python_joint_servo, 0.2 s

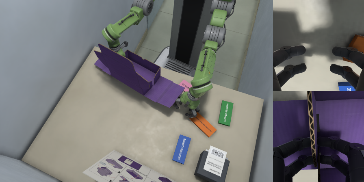R joints -1 -5 64 49 52 -130 -34, 552 -167 57, 8 10 -99, 12 99 10, 0, tips 18 -10 131, 18 4 130, -18 7 130, -18 -7 130. L joints 13 4 55 42 48 -115 -70, 594 271 24, 16 -13 -98, 11 99 -12, 44, tips 18 30 130, 18 -29 131, -18 -30 131, -18 30 130. Torso joints 683. Base. Camera 1049 354 1080, -35 -30 -88, -54 84 -7
right.servo_j([-0.015, -0.086, 1.122, 0.851, 0.915, -2.266, -0.589])
right.gripper.move(0.000)
right.move_thumb(0.018, -0.010, 0.131)
right.move_index(0.018, 0.004, 0.130)
right.move_middle(-0.018, 0.007, 0.130)
right.move_ring(-0.018, -0.007, 0.130)
left.servo_j([0.224, 0.078, 0.960, 0.729, 0.830, -1.999, -1.214])
left.gripper.move(0.044)
left.move_thumb(0.018, 0.030, 0.130)
left.move_index(0.018, -0.029, 0.131)
left.move_middle(-0.018, -0.030, 0.131)
left.move_ring(-0.018, 0.030, 0.130)
torso.move(0.683)
base.move(0.000, 0.000, 0.000)

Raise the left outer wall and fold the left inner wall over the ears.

right.servo_j([-0.057, -0.084, 1.067, 0.835, 0.771, -2.158, -0.640])
right.move_thumb(0.018, 0.004, 0.123)
right.move_index(0.018, -0.017, 0.115)
right.move_middle(-0.018, -0.018, 0.107)
right.move_ring(-0.018, 0.018, 0.108)
left.servo_j([0.220, 0.088, 0.961, 0.715, 0.905, -2.028, -1.190])
left.move_index(0.018, -0.030, 0.131)
torso.move(0.685)
